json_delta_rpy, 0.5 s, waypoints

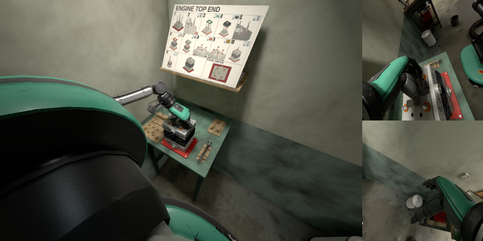R 378 -440 493, 0 0 -100, 100 0 0, 96, tips 15 -12 123, 21 106 124, 4 106 125, -13 107 122, -28 104 102. L 353 328 182, 0 0 -100, -40 92 0, 10, tips 18 -29 107, 18 -65 108, 6 -43 74, -10 -40 66, -21 -39 59. Base. Head 43 45. Camera 64 56 640, 51 48 -71, 68 -73 -1

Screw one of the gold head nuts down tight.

{"right": {"position": {"x": -0.3, "y": -0.2, "z": 0.1}}, "left": {"position": {"x": -1.3, "y": 2.3, "z": 0.6}, "rotation": {"roll": 0.1, "pitch": -0.3, "yaw": 49.4}, "grip": 0.09, "thumb": {"thumb_x": -0.5, "thumb_y": -1.0, "thumb_z": 0.0}, "index": {"index_x": -0.1, "index_y": 1.2, "index_z": 0.0}, "middle": {"middle_x": 0.0, "middle_y": -0.1, "middle_z": 0.2}, "ring": {"ring_x": 0.0, "ring_y": 0.0, "ring_z": 0.7}, "little": {"little_x": 0.1, "little_y": -0.1, "little_z": -0.6}}}
